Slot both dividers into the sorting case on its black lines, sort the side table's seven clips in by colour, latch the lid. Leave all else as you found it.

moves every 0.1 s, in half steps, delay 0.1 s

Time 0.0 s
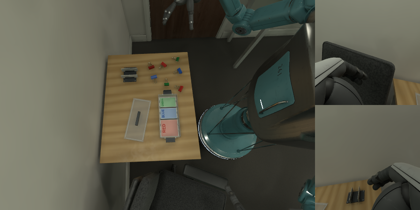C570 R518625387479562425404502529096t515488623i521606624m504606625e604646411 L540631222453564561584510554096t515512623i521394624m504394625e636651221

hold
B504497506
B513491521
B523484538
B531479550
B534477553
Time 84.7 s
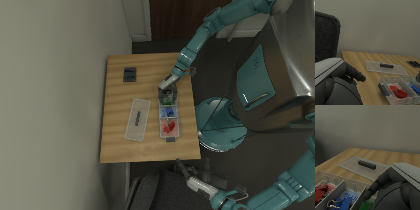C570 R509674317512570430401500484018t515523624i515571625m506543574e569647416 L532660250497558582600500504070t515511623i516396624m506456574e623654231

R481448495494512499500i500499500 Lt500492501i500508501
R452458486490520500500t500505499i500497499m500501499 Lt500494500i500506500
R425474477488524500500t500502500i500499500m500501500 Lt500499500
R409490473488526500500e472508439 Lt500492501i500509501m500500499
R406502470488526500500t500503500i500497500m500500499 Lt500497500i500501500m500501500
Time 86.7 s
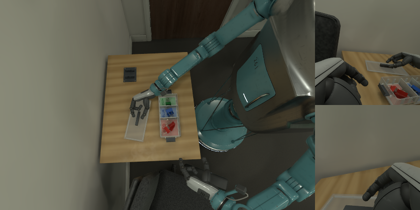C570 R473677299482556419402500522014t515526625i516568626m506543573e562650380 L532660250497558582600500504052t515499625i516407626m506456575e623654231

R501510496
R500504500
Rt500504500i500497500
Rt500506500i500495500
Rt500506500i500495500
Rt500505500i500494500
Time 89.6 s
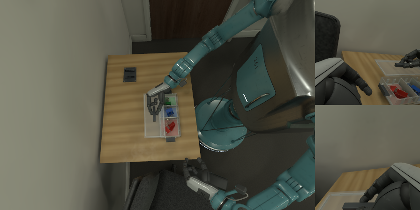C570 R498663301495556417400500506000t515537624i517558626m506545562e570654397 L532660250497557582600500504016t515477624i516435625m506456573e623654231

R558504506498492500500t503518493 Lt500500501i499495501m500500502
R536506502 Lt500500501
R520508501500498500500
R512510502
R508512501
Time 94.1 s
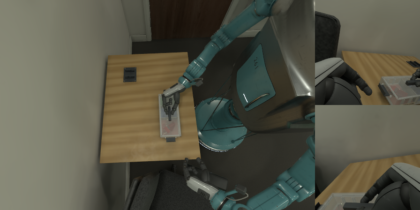C570 R511670303496554416400497503001t516535625i516558626m506545562e580658400 L532660250497558582600500504018t515476624i515431626m506457574e623654231

hold
Rt501505499i501495499
R500500500t499500500i500499500
R500498500t500499500i500501500
Rt500498500i500501500
Rt500498500i500502500
Rt500497500i500503500
Rt500492499i499508499m500499504
Rt500492499i499508499
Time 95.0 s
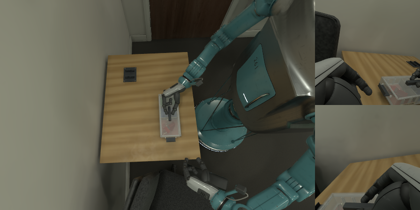C570 R511669303496555416400497503006t515532625i516561626m506545562e580658400 L532660250497558582600500504018t515476624i515431626m506457574e623654231

Rt500494500m500499508
Rm500500504
R500496500 L498502502t500496500i500504500
R502482502m500500502 L482510511502500500500t500494500i500506500
R500468512 L464518522504500501500i500506500
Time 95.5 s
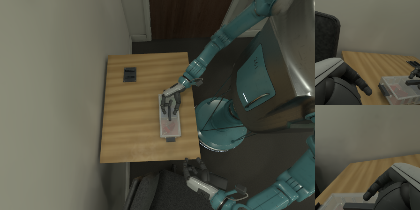C570 R511669303496554416400497503017t515524625i515569625m507544569e580658400 L531660250497557582600500504015t515474624i515432626m506457574e621654232

R497474544500498500500m500500502e488482549 L452524531504500501500t500495500i500507500
R493490576498496498500t500504500i500498500m500500504e490470582 L450526532504500501500t500496500i501507500
R494498598498496498500t500506500i500495500e499458601 L450526534504500501500t500496500i501507500
R494500607498496498500t500506500 L448526532t500495500i501507500
R495504605498494498500t499505500i500495500 L455524529502500500500t500495500i501507500
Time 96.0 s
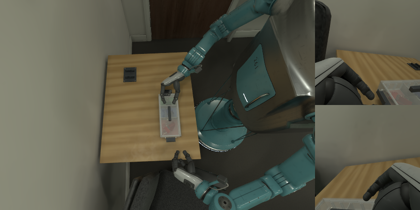C570 R510664320498554416400498501011t515529625i515566625m507543574e580649421 L518667258497554584600500503003t515467625i516443626m506457574e611658236

R494512596498494498500t500505500i501495500 L462520524502500500500t499495500i500506499
R496524572498496498500t500505500i501495500 L477512514502498500500t499495500i500504499
R496534546498496498500t500505500i500495500 Lt500495500
R498524522t500505500i500495500 Lt500494500
Rt500505500i501495500 Lt501495498i501505498m500500499
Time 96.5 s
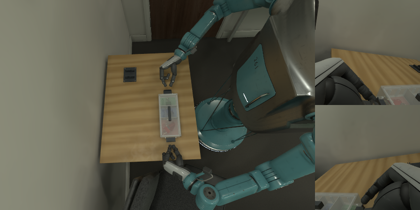C570 R509670340503553415400500497000t515536625i516559626m507543574e580638436 L512670263497553585600500504000t515461625i517449626m506457574e606659238

R500502500t500505500i501495500 Li501505498m500500497
Rt500505500i501495500
R498504498t500503499i500497500 L502502500m500500497
R497518493502500498500t500507498i500494498m500500499 L502518502m500500497
R496534489502498498500t501511496i502489496m500500497 L501532504m500500497
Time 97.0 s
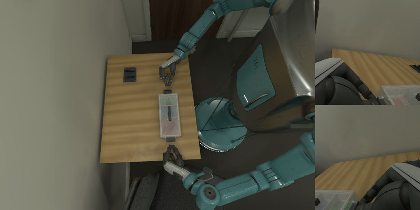C570 R509671340503553415400500496000t515541625i516554626m507543574e580638435 L512671263497553585600500504000t515460624i517449625m506456571e607659238

R498538489t500505498i501496498 L501538508t500496499
R500534490m500500497 L500534510
R500522486i500497499m500500497 L499522516
R501508480m500500497 L499508520
R501494484 L500492514i501503499
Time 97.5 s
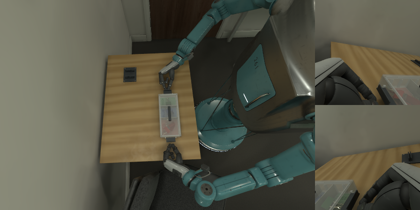C570 R508679336504553416400501495000t515542624i516554626m507543570e579642431 L512678266497553585600500504000t515461624i517449625m506456569e607660241

R501480492 L501480506t501497499
R500476498 L500476502t500497499
R500478498t501507497i502492497 L499478504
R501482494t501511497i502489496m500501498 L499480506
R500482490t501512496i502488495m500500497 L501484508
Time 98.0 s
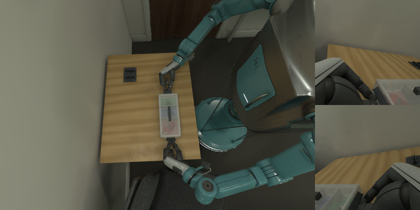C570 R509674334504554416400501495000t515543624i517553626m507543568e579642430 L512674268497553585600500504000t515460624i517449625m506456569e608660241

R500488488t502514496i502487495m500500497 L500490510
R500494488t502513495m500500497 L500496512e500504514
R502498486 L499498516
R503500480t501509496i501490496m500501497 L499498520
R504500478t500502499i500497499 L498500522
